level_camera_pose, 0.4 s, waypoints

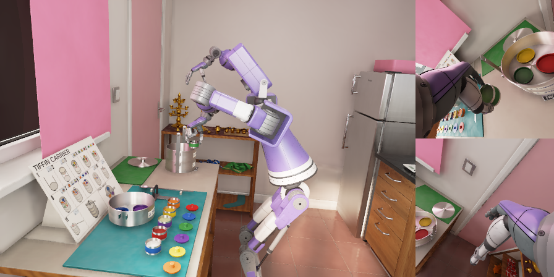R -63 143 1968, 0 100 0, -99 0 10, 96, tips 15 -12 123, 21 106 124, 4 106 125, -13 107 122. L -51 426 1599, 4 97 -24, 98 0 18, 30, tips 14 -15 124, 14 -75 125, 6 -44 63, -10 -43 56. Base. Camera 623, 1 24 97, 100 -6 0
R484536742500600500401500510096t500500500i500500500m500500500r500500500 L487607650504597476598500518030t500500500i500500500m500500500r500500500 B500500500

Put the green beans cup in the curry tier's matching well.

L479600667502597476600500509015t501477496i503522495
